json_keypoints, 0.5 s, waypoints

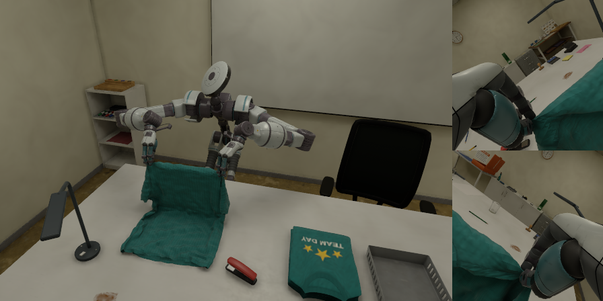R 816 -164 295, 37 9 -92, 90 21 38, 0, tips 22 53 151, 27 72 155, 6 65 153. L 815 232 295, 37 -8 -92, -90 21 -38, 0, tips 21 -56 150, 29 -71 155, 6 -61 152. Base. Camera 1900 529 1051, -85 -22 -49, -26 97 1
{"right": {"points": [771.1, -174.4, 405.4, 807.0, -165.9, 290.7, 825.0, -161.7, 298.4], "thumb": [22.1, 53.4, 151.1], "index": [26.8, 71.9, 154.6], "middle": [6.0, 65.2, 152.7]}, "left": {"points": [770.1, 241.5, 406.2, 805.9, 234.1, 291.5, 823.9, 230.0, 299.1], "thumb": [20.7, -55.7, 149.7], "index": [29.5, -71.2, 154.8], "middle": [6.2, -61.3, 151.6]}, "base": [0.0, 0.0, 0.000]}

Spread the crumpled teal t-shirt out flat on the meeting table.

{"right": {"points": [714.5, -173.9, 345.5, 738.0, -166.4, 227.7, 756.4, -161.3, 233.4], "thumb": [25.1, 79.5, 138.9], "index": [28.8, 49.3, 145.4], "middle": [6.6, 57.6, 148.8]}, "left": {"points": [713.8, 240.0, 347.1, 737.4, 234.3, 229.2, 755.9, 229.1, 234.9], "thumb": [25.1, -78.6, 138.8], "index": [28.9, -48.4, 144.8], "middle": [6.6, -55.9, 148.8]}}
